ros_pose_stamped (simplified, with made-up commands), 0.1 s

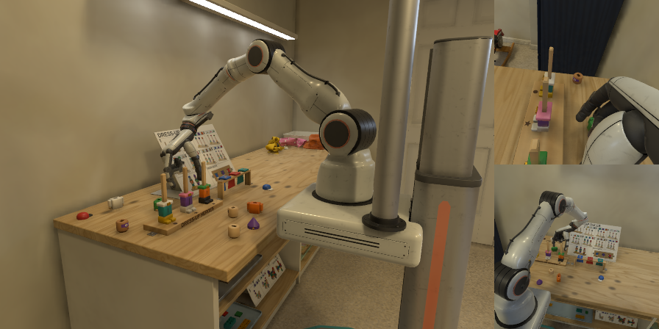R 634 -19 108, -36 8 -93, 35 94 -6, 63, tips 22 8 177, 22 122 178, 9 61 105, -14 57 94, -31 55 85. Base. Camera -113 870 415, 47 -86 -21, -88 -48 0
pose: {position: {x: 0.6340, y: -0.0194, z: 0.1084}, orientation: {x: -0.179, y: -0.966, z: -0.005, w: 0.185}}
gripper: {position: 0.0625}
thumb: {thumb_x: 0.0215, thumb_y: 0.0077, thumb_z: 0.1768}
index: {index_x: 0.0217, index_y: 0.1217, index_z: 0.1782}
middle: {middle_x: 0.0092, middle_y: 0.0614, middle_z: 0.1055}
ring: {ring_x: -0.0143, ring_y: 0.0574, ring_z: 0.0941}
little: {little_x: -0.0306, little_y: 0.0550, little_z: 0.0848}
base: {forward: 0.0000, left: 0.0000, turn_left: 0.000}

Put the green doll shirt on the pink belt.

pose: {position: {x: 0.6416, y: -0.0154, z: 0.1113}, orientation: {x: -0.217, y: -0.960, z: -0.015, w: 0.176}}
gripper: {position: 0.0486}
thumb: {thumb_x: 0.0215, thumb_y: 0.0177, thumb_z: 0.1768}
index: {index_x: 0.0217, index_y: 0.1107, index_z: 0.1782}
middle: {middle_x: 0.0092, middle_y: 0.0619, middle_z: 0.1048}
ring: {ring_x: -0.0144, ring_y: 0.0576, ring_z: 0.0932}
little: {little_x: -0.0302, little_y: 0.0550, little_z: 0.0850}
base: {forward: 0.0000, left: -0.0001, turn_left: -0.001}
